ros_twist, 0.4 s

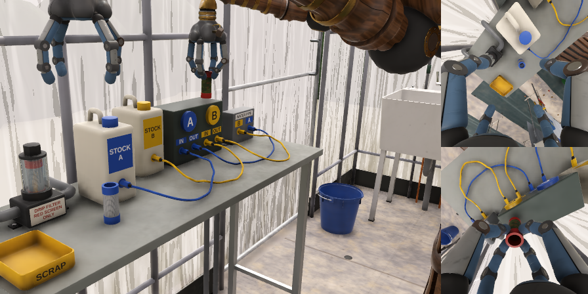R 796 -44 279, 0 0 -100, 96 27 0, 32, tips 0 -26 178, 26 0 178, 1 26 178, -25 0 178. L 652 556 348, 0 0 -100, 1 -100 0, 146, tips 0 83 178, 83 0 179, 0 -83 179, -83 0 179. Base. Camera -139 1116 462, 57 -77 -29, -80 -60 2

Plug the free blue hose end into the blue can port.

right_twist: {linear: {x: -0.001, y: -0.001, z: 0.011}, angular: {x: 0.00, y: 0.00, z: 0.00}}
right_gripper: {position: 0.017}
right_thumb: {thumb_x: 0.000, thumb_y: 0.000, thumb_z: 0.000}
right_index: {index_x: 0.000, index_y: 0.000, index_z: 0.000}
right_middle: {middle_x: 0.000, middle_y: 0.000, middle_z: 0.000}
right_ring: {ring_x: 0.000, ring_y: 0.000, ring_z: 0.000}
left_twist: {linear: {x: 0.000, y: 0.000, z: 0.000}, angular: {x: 0.00, y: 0.00, z: 0.00}}
left_gripper: {position: 0.146}
left_thumb: {thumb_x: 0.000, thumb_y: 0.000, thumb_z: 0.000}
left_index: {index_x: 0.000, index_y: 0.000, index_z: 0.000}
left_middle: {middle_x: 0.000, middle_y: 0.000, middle_z: 0.000}
left_ring: {ring_x: 0.000, ring_y: 0.000, ring_z: 0.000}
cmd_vel: {linear: {x: 0.000, y: 0.000}, angular: {z: 0.000}}
